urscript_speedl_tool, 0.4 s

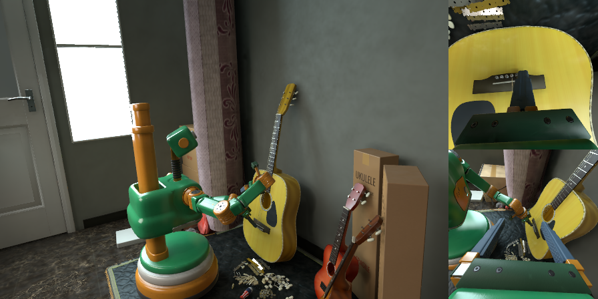R 98 441 1244, -19 44 87, 97 -4 23, 80. L 125 762 1514, 51 82 25, -43 0 90, 0. Camera 957, -1 19 98, 100 7 0

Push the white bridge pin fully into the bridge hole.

speedl(in_tool([0.000, 0.000, 0.000, 0.00, 0.00, 0.00]), a=5) # right
rq_move(0) # right
speedl(in_tool([0.026, 0.001, -0.127, 0.00, 0.01, 0.01]), a=5) # left
rq_move(90) # left
